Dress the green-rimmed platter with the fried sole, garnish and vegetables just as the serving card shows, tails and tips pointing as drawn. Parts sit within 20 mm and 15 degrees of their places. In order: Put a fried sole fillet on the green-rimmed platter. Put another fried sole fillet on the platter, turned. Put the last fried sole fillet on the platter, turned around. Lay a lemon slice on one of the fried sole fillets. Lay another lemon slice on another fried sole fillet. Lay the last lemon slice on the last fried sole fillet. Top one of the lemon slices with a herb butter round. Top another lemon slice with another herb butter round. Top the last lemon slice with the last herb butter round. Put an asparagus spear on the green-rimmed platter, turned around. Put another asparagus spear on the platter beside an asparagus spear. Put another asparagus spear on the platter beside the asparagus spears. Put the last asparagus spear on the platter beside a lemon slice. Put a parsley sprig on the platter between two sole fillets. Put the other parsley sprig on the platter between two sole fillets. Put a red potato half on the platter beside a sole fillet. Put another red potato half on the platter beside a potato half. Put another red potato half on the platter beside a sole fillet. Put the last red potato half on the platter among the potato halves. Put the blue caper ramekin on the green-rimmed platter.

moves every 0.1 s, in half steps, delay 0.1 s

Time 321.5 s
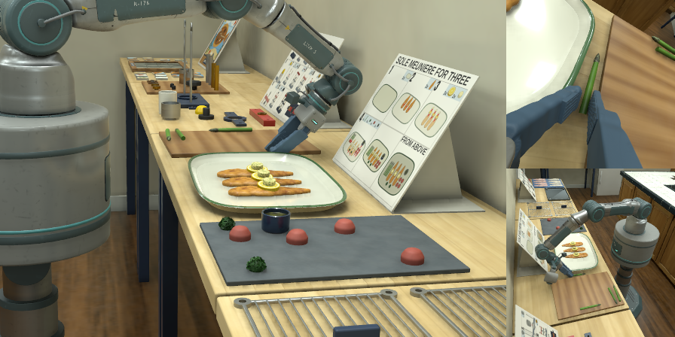C514 R514602704434575499478482596016e484506665

hold
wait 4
R496496497500500500491
hold
hold
hold
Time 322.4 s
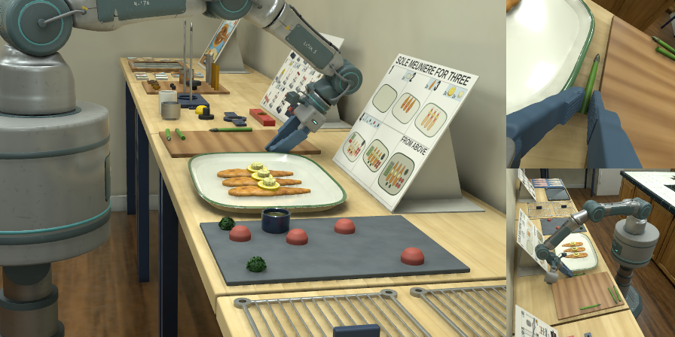C514 R514602704434575499478483596006e483505665

R498498498500500500497
hold
hold
hold
R496488497
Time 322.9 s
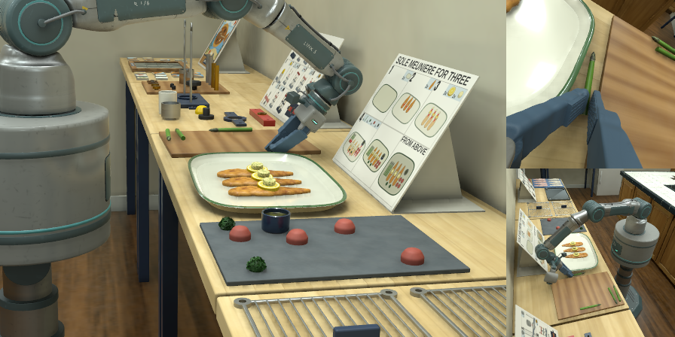C514 R514602704434575499478483596005e483506665

R496478497
R498474500500500498507
R498474502
hold
hold
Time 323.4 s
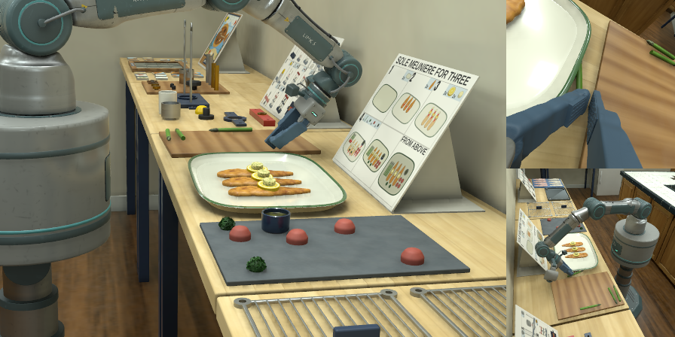C514 R514597704435576499478483596004e483501665

R498496498
R498496498
R494494497501500494500
R489490494500502488500
R481486493499504480500
R477490491500504472500
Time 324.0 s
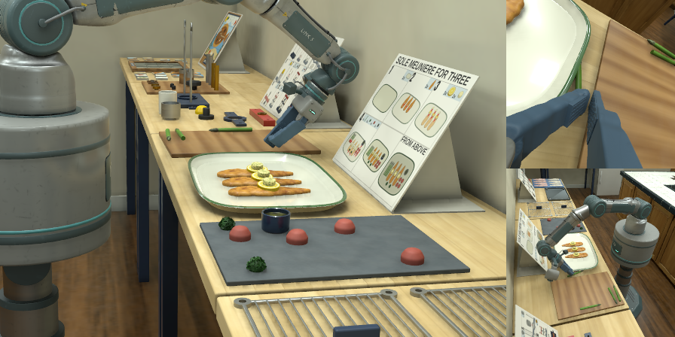C514 R512596704439579499478484596004e480491665

R475494491499504466500
R475496489499504464500
R475496489499502464500
R473498488499502466500
R475500489499502465500
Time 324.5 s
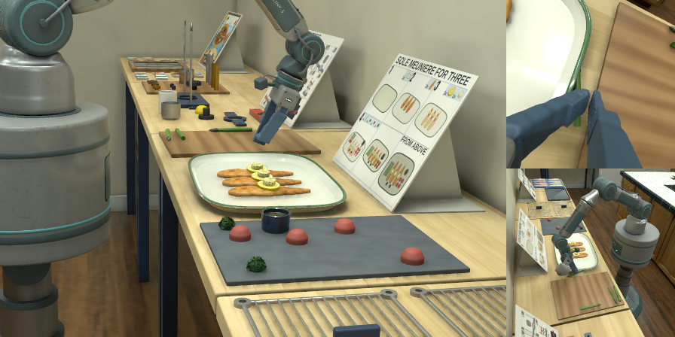C514 R506596702467594500478492597004e468467665

R475500490499500465500
R477500490501500470500
R479500492500500474500
R485500491500500480500
R489498494499500484500
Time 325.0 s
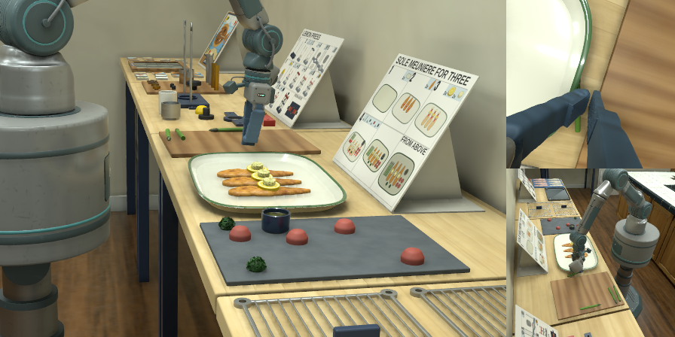C514 R500597700494600500477498597004e457455665

hold
hold
R498498498
hold
hold
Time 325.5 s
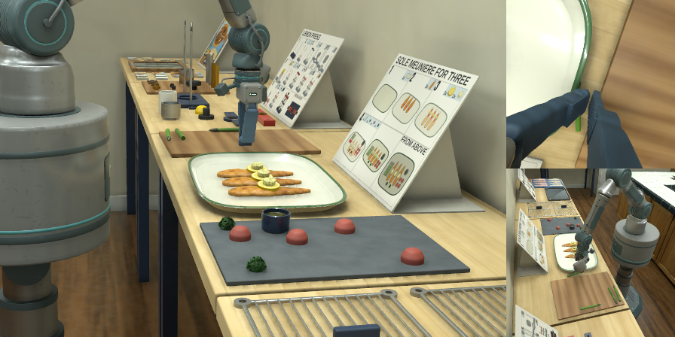C514 R499597700500600500477500597004e456454665

R498500500500500498500
R498504502
R496512501
R498522500
R500524498
R500520498
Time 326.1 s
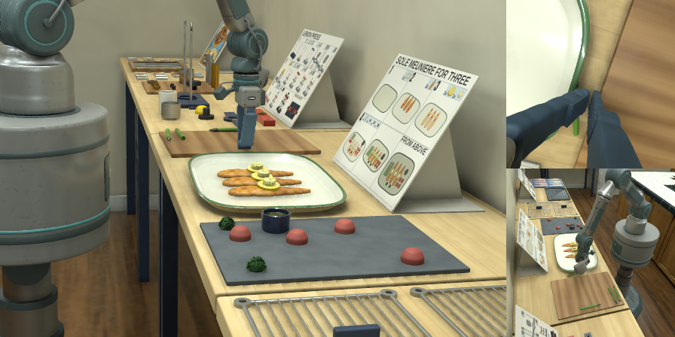C514 R499601700500600500477500597004e457457667

R499512498
hold
hold
hold
hold
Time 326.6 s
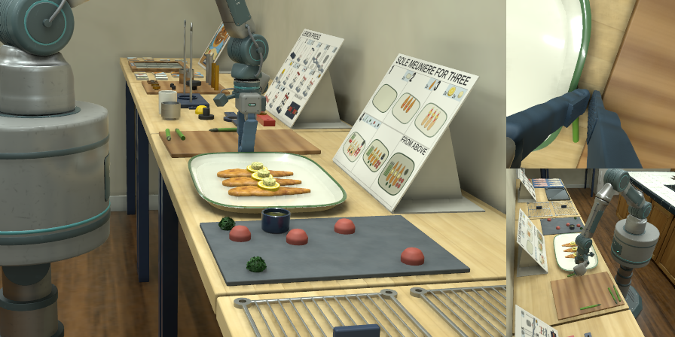C514 R499603700500600500477500597004e458458668

R497498503
R496498507
R496498509
R498498510
R498498510
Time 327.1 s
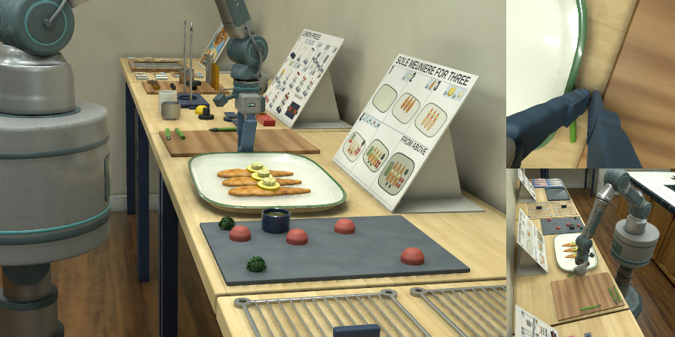C514 R499603701500600500477500597004e458459669

R498498510
R496496509
R496496509
R496498507
hold
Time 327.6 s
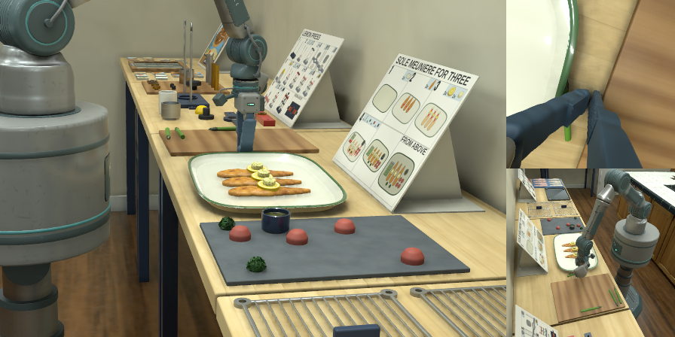C514 R498603704500600500477500597004e457459670

hold
R499492498500500500515
R499484496
R499466496
R499452494502496500500
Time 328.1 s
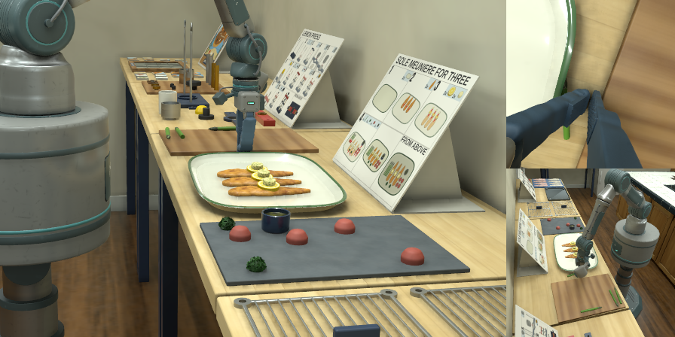C514 R498601704500600500477500597008e456457669

R505456495502474500500
R509470496504450501500
R511482497503436503500
R512486496503432503500
R512490495504430505500
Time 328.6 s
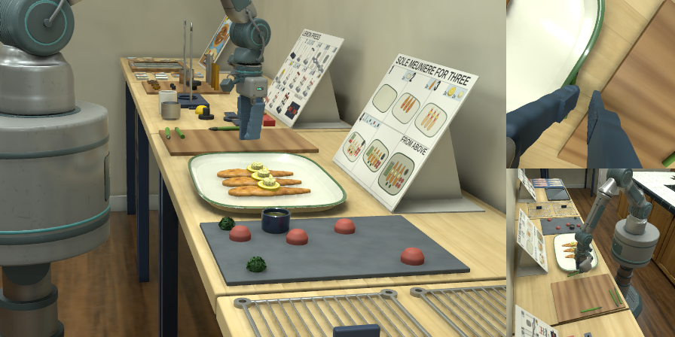C514 R500593703499600502442498581019e455453665

R511492495505430503500
R511494497503430503500
R512496495501430504500
R513496494501430504500
R512496493501430506500
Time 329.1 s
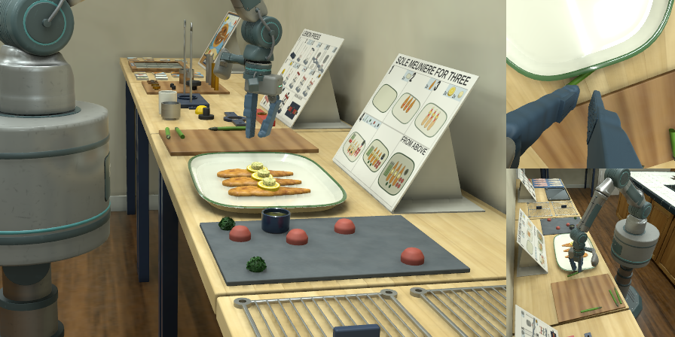C514 R504592703493600502404493528019e458456664

R511496496500430506500
R511496495499430504500
R511496494499430504500
R512496494498430504500
R513498493498432504500
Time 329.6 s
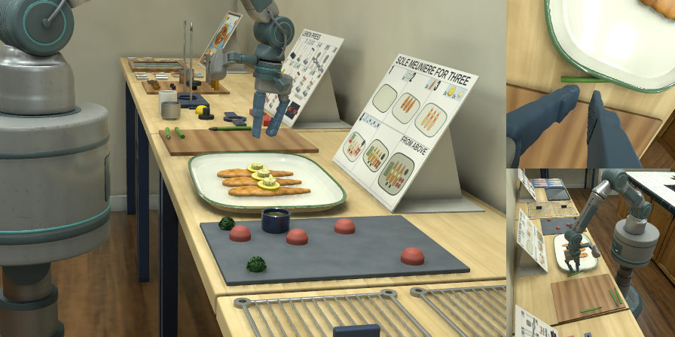C514 R508591702488599495411487457019e461459665

R512500492497432504500
R513498494495430503500
R513498495495430502500
R513500494495430501500
R515500494496430502500
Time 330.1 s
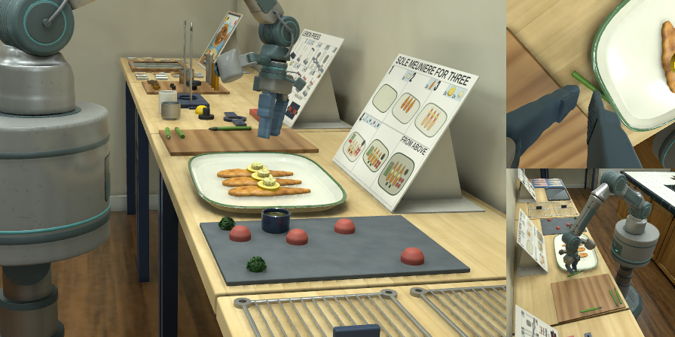C514 R511592701491599485451483415019e462463668

R516500493494432500500
R515502493494432499500
R513504494496432498500
R513504496496434497500
R513506496495442497500
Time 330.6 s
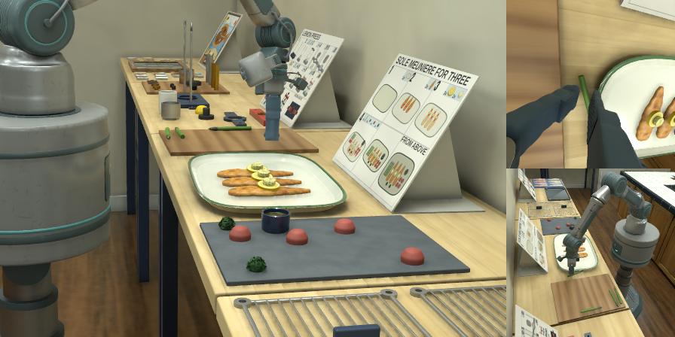C514 R516593700503598479513479403019e460463670

R511508496496450499500
R508516497498464498500
R504520496500476498500
R502512496500488498500
R500502498
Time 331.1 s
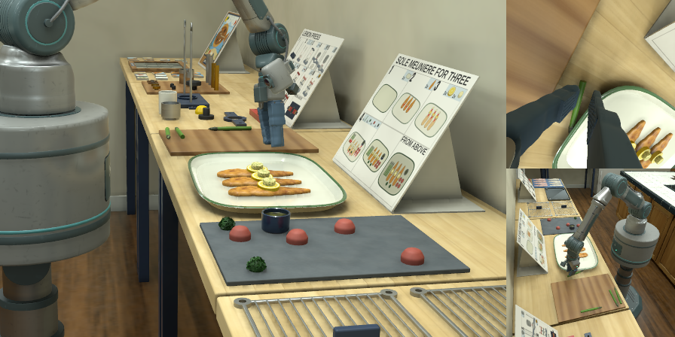C514 R518598699511597479547476415019e461465672

hold
hold
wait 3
R500498498
hold
hold
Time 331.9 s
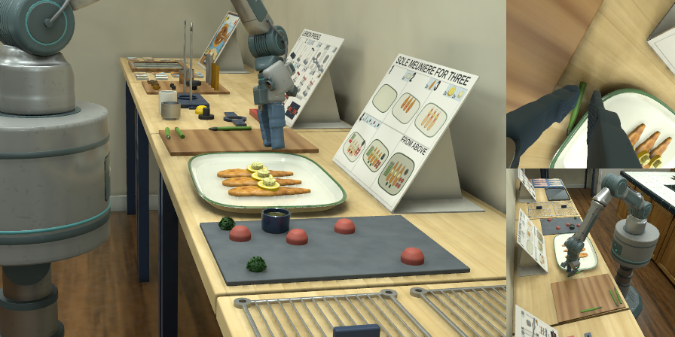C514 R519598699512597479547476415019e461465672

hold
R500496500
R500498504500502500500
R500500508
R500502504500502500500
R500506500
R500508498
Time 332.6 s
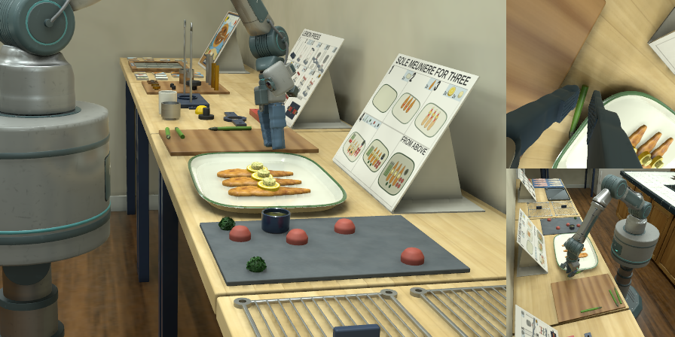C514 R519599701511597478545476414019e461466673

R498510498
R498510498
R498508498
R500508498
R498508498
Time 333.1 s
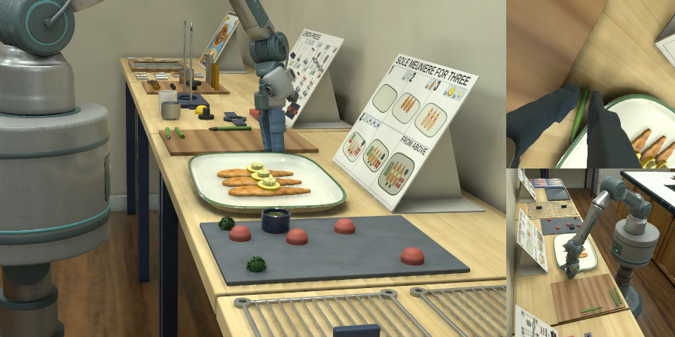C514 R519602701511597479545476414019e462469674

R498508498
R498508498
R500508498
R500508498
R498498498
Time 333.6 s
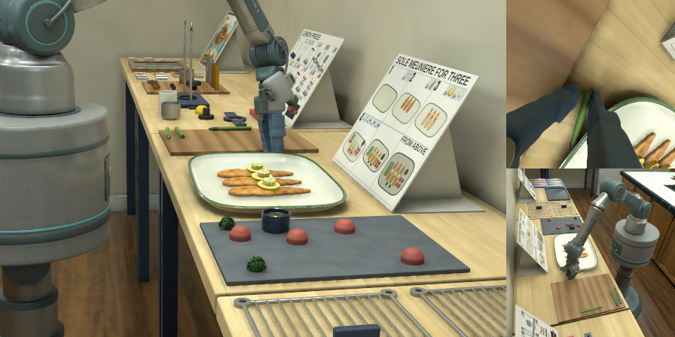C514 R519604701511597479545476414019e463470674

hold
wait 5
R498500500
R498500502
hold
hold
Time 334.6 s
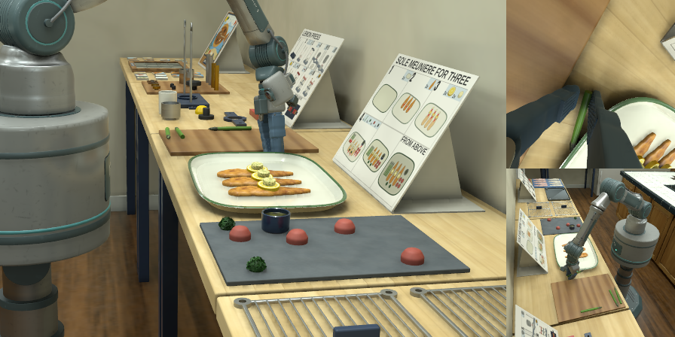C514 R519604701511597478545476414018e463470674

R498500500500500500488
hold
hold
hold
hold
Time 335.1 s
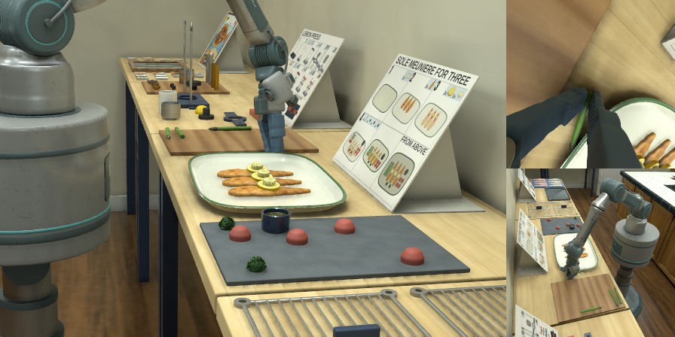C514 R519604701511597478545475414008e463470675

R498500498502500500497
hold
hold
R498498498
R500496498
R502496498500504500500
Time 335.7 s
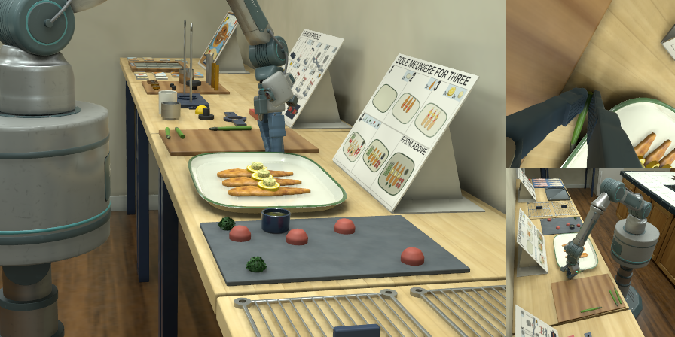C514 R519604701511597479545476414007e463470674

R504496498500508500500
R504496500500512500500
R504496502500516500500
R508498504500518498500
R508498504500520500500
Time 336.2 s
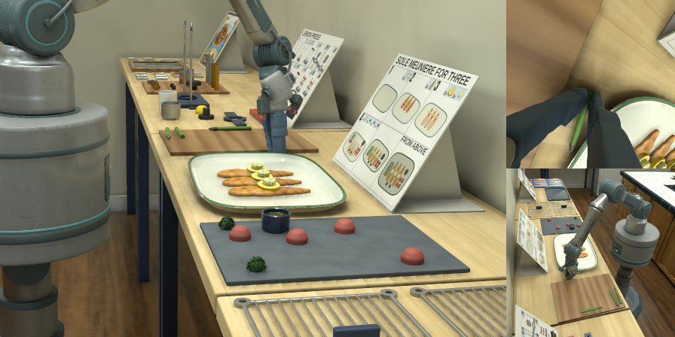C514 R521604702509597477533475409007e464472675

R508498503500520500500
R506496503500518500500
R505496503502514500500
R502498500502508500500
R502498498500504500500
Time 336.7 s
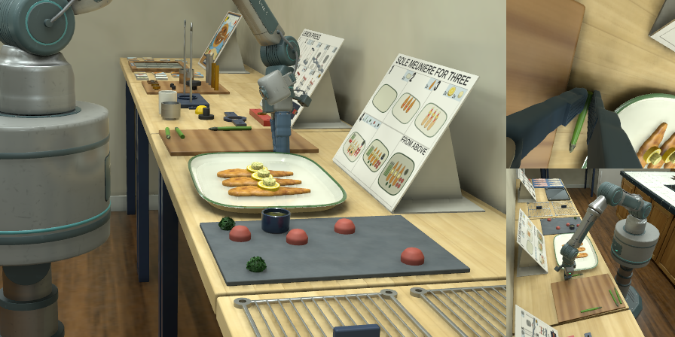C514 R522604704505597476521476405007e465475675

hold
hold
hold
R499496496
R499496494
R498498492
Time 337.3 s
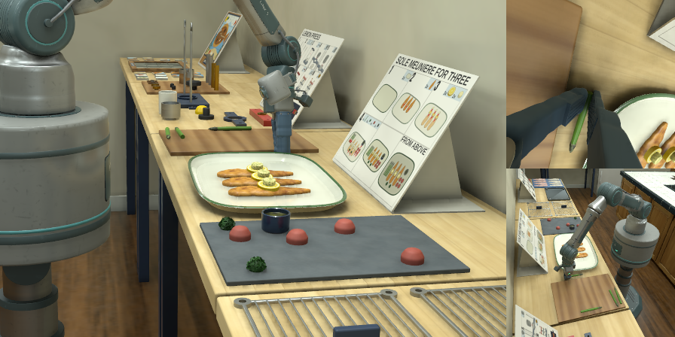C514 R523604703505597476520475405007e466475675

R501498494
R501496496
R499496496
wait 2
R498498499502500500509
R498496499
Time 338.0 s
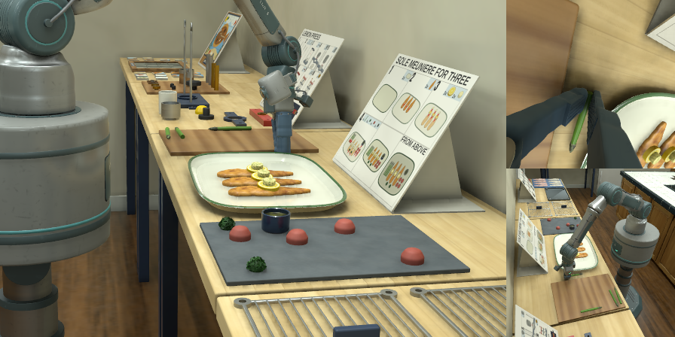C514 R523604703505597476520476405007e466475675

hold
R500496498
hold
hold
R500494498500500498500
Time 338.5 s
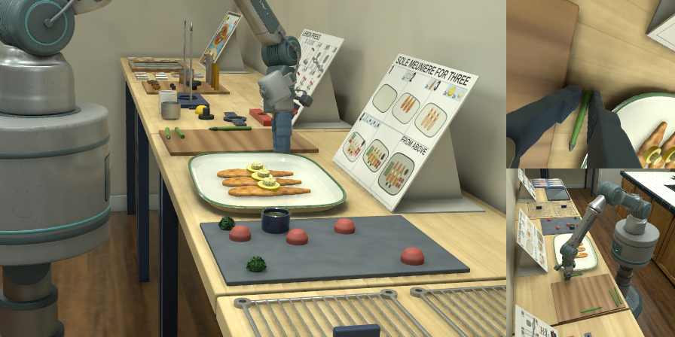C514 R523604703505597477520476405016e466475675

R499482496501500496500
R497470497504498489500
R499472494506494480500
R497480494507492472500
R497486496509492466500
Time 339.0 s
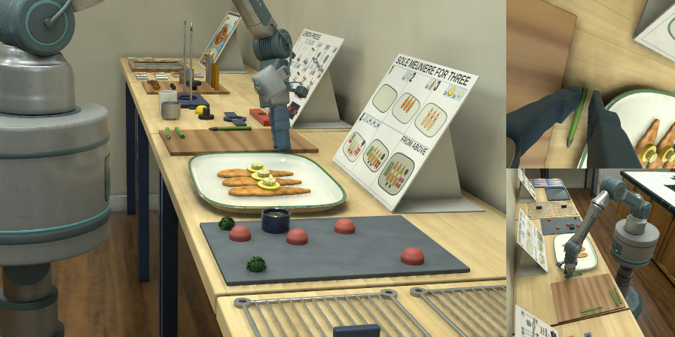C514 R523599702523596482520477405016e461466673

R498486498510492465500
R496486496510492467500
R496488498509494468500
R496492496508494468500
R496492496509494470500
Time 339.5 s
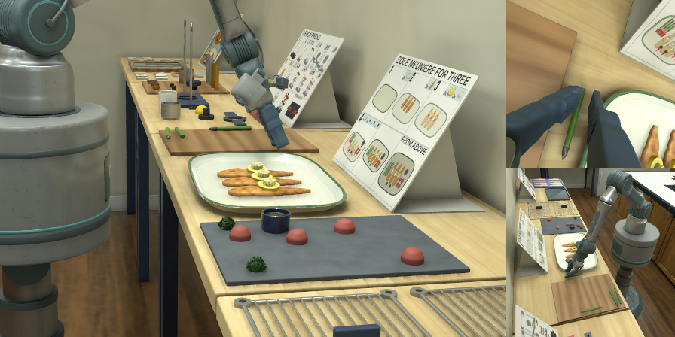C514 R522597702549587491520479404016e454459673

R496494496510494469500
R498494496511494467500
R498496500511492465500
R496494500510492465500
R496494499511494467500
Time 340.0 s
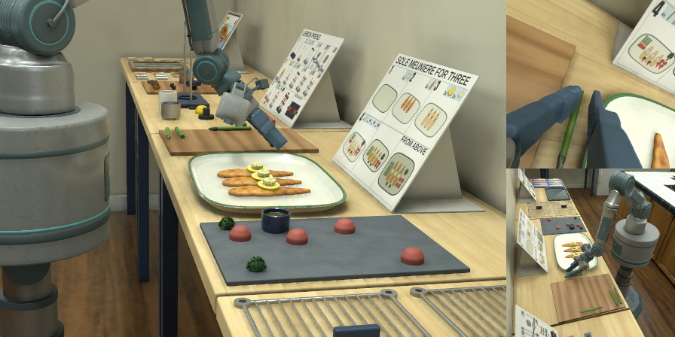C514 R522596702573568503521482404016e452462677

R496496497509496471500
R496496497506496477500
R498496500505496481500
R498496498504498489500
hold
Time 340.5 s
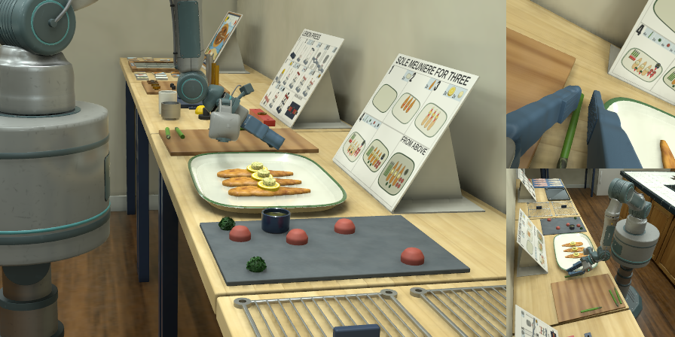C514 R521596702584553510521484403016e454468682

R498496498500500498500
hold
hold
R500498498
R500502500
R498506500
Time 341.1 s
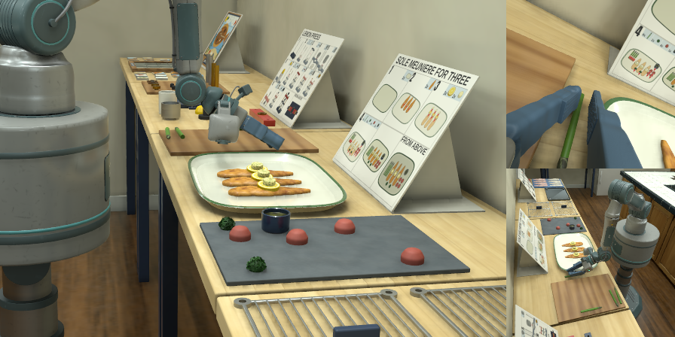C514 R521596702585552510521484403016e454469683

R498508500
R498508498
R498508498
R498508498
R498508498
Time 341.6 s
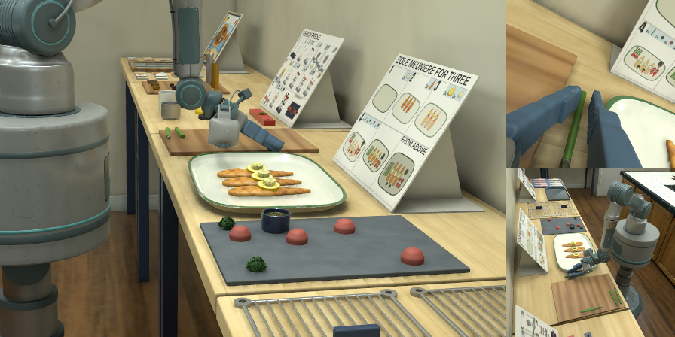C514 R521598702585552510521484403016e455472684

R498508498
R498510498
R498510498
R498508498
R498498498
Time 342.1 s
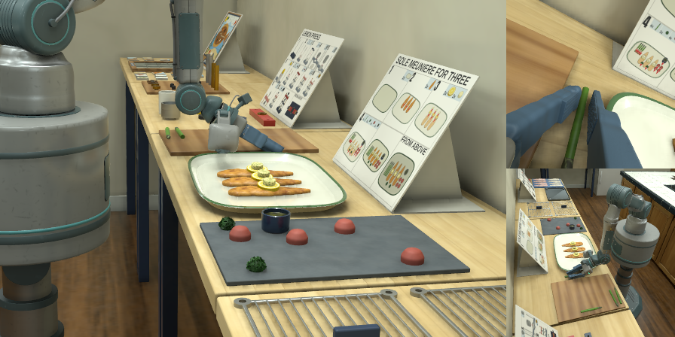C514 R521601702585551510521484403016e455474685

hold
hold
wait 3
R500498498500500500491
hold
hold
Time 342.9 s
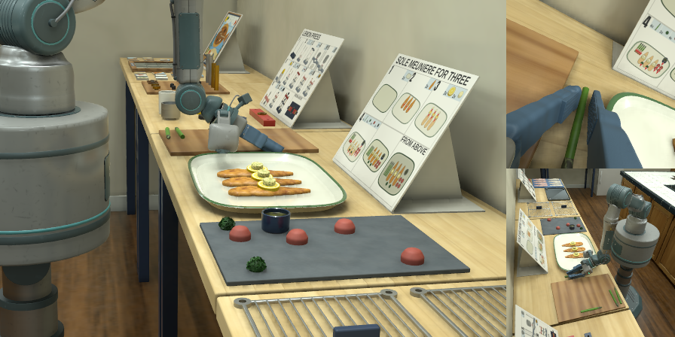C514 R521601702585552510521484403011e455474685

hold
hold
hold
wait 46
R498476498
R498454498500506500500
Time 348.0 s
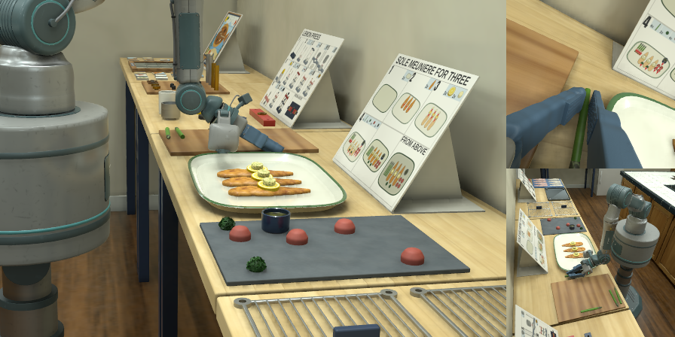C514 R521601702585552510521484404010e455472684

R494452489500526500500
R487464479500548500500
R483478476500564500500
R478488472500570500500
R477494473500572500500
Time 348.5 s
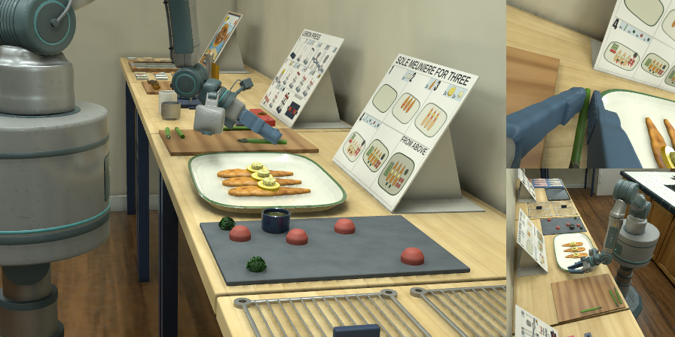C514 R519591698582552478484484403010e446468689

R477494473500572500500
R474496472500572500500
R473498472500572500500
R472498473500572500500
R473498476500572500500
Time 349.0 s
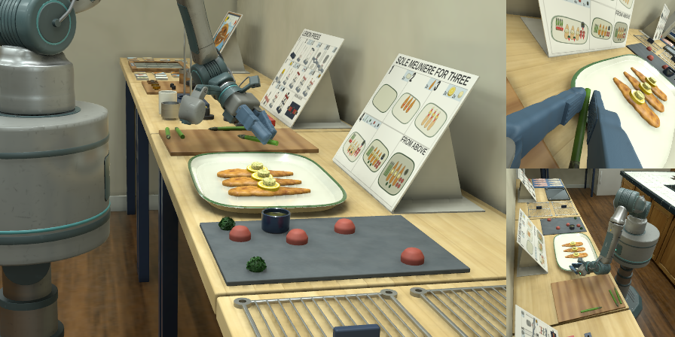C514 R512591691551552431427485434010e449479693

R471498478500572500500
R472498477500572500500
R472498478500572500500
R472498479500572500500
R472498481500572500500
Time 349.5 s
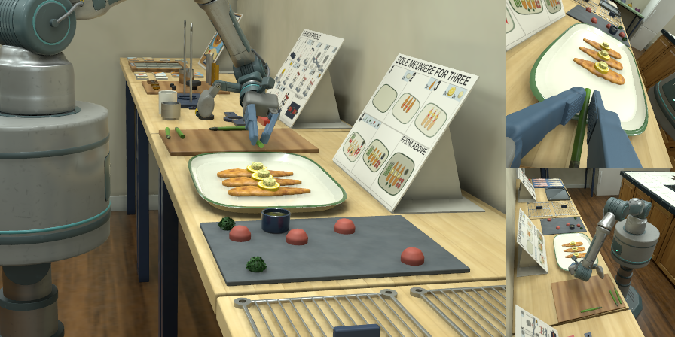C514 R504591686491553416401485501010e461492689

R472498483500572500500
R471498484500572500500
R473500485498572501500
R474500486498572501500
R474502488501572502500
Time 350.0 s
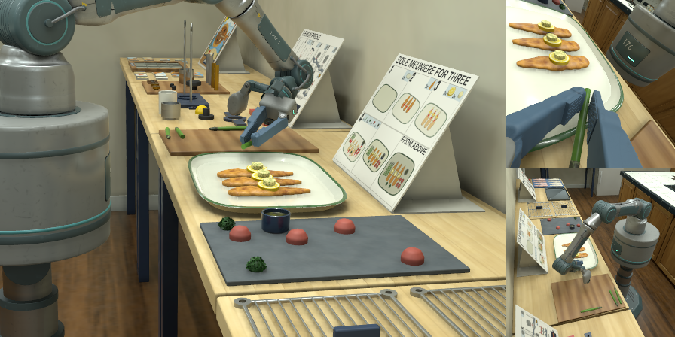C514 R497591683445553435419485557010e474499677

R475502489501572502500
R477502490500568500500
R481504492500562500500
R486506493500552500500
R490512494500540500500
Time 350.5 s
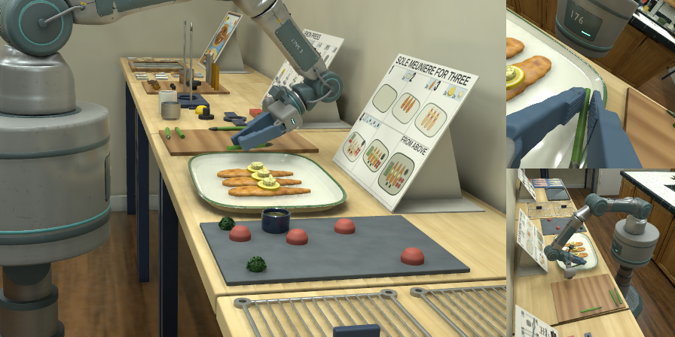C514 R492593682417552483471484594010e483494661

R493516496500528500500
R495510497500514500500
hold
hold
hold
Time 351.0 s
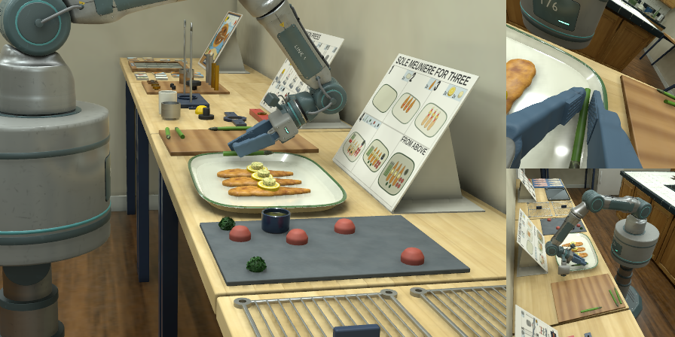C514 R491595681415552494484484597010e485493658

R496508499
R496518499
R496520499
R498514500
hold
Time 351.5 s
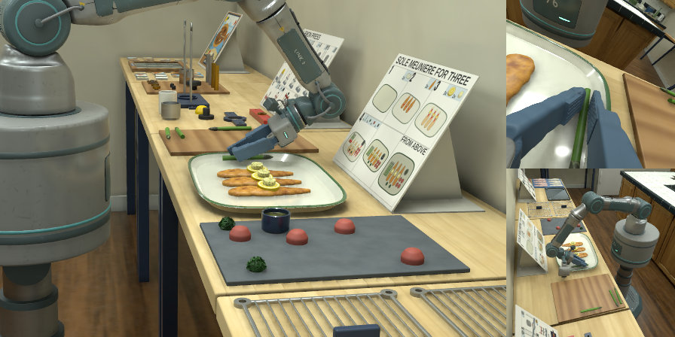C514 R490599681415552494483484597010e485497658

R498500498
hold
hold
R498498498500500500509
hold
hold
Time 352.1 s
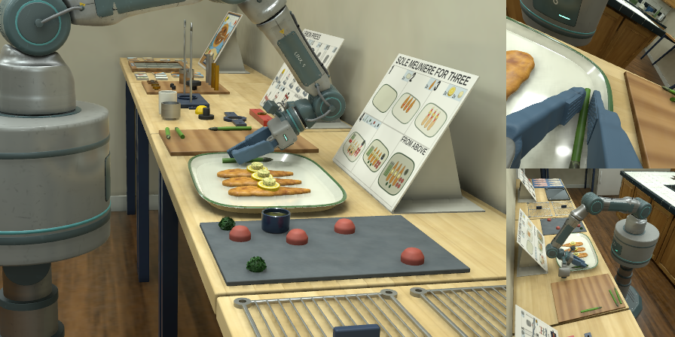C514 R490600681415552494483484597017e485497658

hold
R498498498
hold
R498494498
R498476498
R495458503500504500500
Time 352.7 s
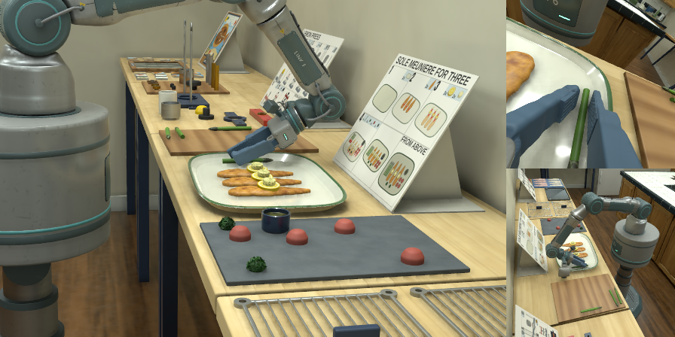C514 R490598681415552494483484597019e485495658

R480444525500518498500
R464442552500534500500
R449456575500550500500
R440476593502560500500
R438486601502566502500
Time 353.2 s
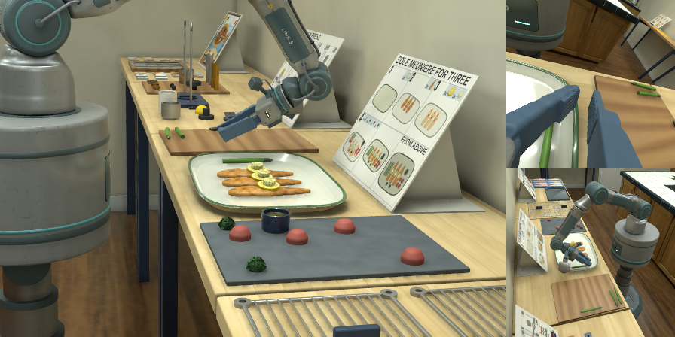C514 R480587697418553523517484597019e479478657

R439492602500568502500
R440496600500568500500
R441498599502568499500
R441498597502568499500
R442498596500568500500
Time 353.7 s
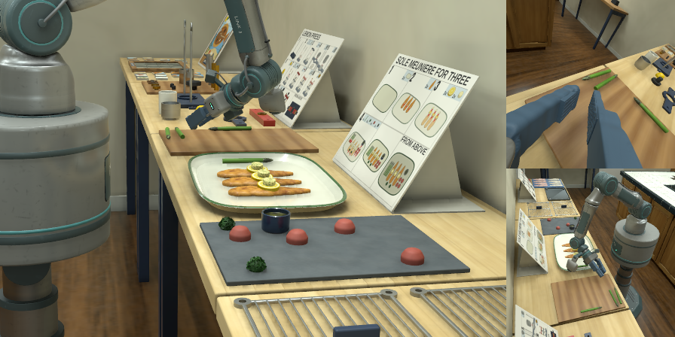C514 R464586725447552567571484568019e467464662

R444500590500566500500
R447506585500562500500
R453512573500554500500
R462516560500546500500
R473524540500534500500
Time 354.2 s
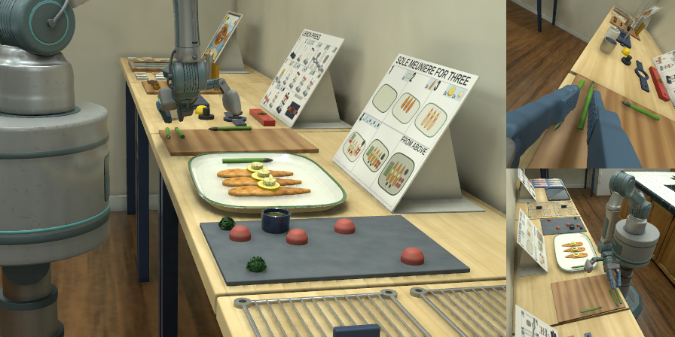C514 R452589747489553584596484523019e449461680

R483528523500520498500
R492518509
R498504502502502500500
hold
hold
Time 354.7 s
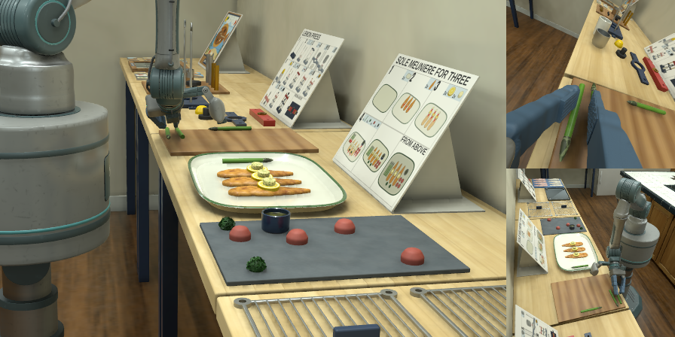C514 R449593750497552585598484514019e445465686

hold
hold
hold
R498496500
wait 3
R492500497500502500500
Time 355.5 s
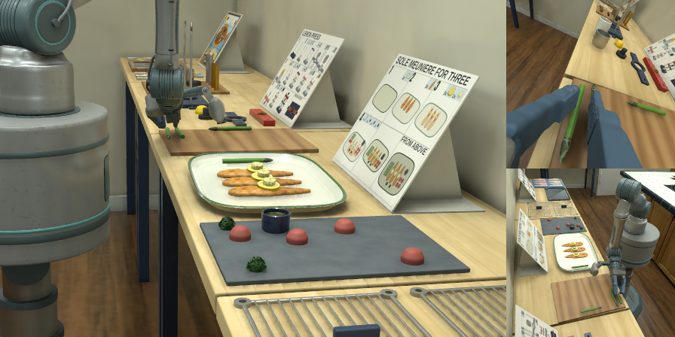C514 R449593750496552585598484514019e445465686

R488504497
R490512497
R496518498
R498520498
R498516496
